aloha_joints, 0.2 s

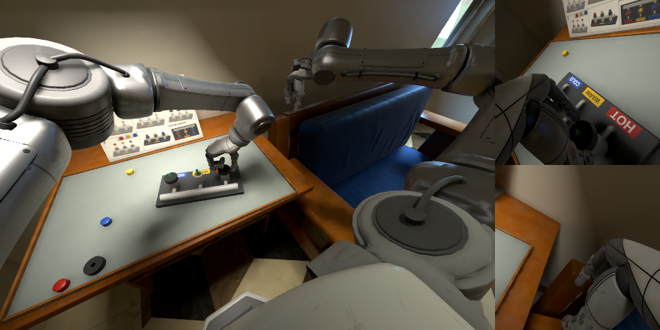R joints 69 104 -62 124 75 -65 61, 569 -483 228, 0 0 -100, 96 -26 0, 29, tips 14 20 134, 17 82 135, 7 47 80, -11 43 71. L joints 113 2 -95 67 -87 99 -41, 520 -167 92, 0 0 -100, -55 -83 0, 28, tips 13 -20 134, 16 -82 135, 7 -47 79, -11 -43 71. Torso joints 622. Base. Camera 126 -44 503, 62 -35 -70, -49 -87 0
[1.976, 0.040, -1.661, 1.178, -1.516, 1.733, -0.712, 0.27, 0.013, -0.020, 0.134, 0.016, -0.082, 0.135, 0.007, -0.047, 0.079, -0.011, -0.043, 0.071, 1.212, 1.820, -1.085, 2.168, 1.305, -1.138, 1.062, 0.28, 0.014, 0.020, 0.134, 0.017, 0.082, 0.135, 0.007, 0.047, 0.080, -0.011, 0.043, 0.071, 0.622, 0.000, 0.000, 0.000]

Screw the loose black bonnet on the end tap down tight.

[1.927, -0.028, -1.652, 0.973, -1.401, 1.881, -0.496, 0.20, 0.014, -0.024, 0.134, 0.016, -0.077, 0.135, 0.007, -0.047, 0.080, -0.011, -0.043, 0.071, 1.213, 1.820, -1.084, 2.168, 1.307, -1.139, 1.062, 0.28, 0.014, 0.019, 0.134, 0.017, 0.082, 0.135, 0.007, 0.047, 0.080, -0.011, 0.044, 0.071, 0.621, 0.000, 0.000, -0.001]
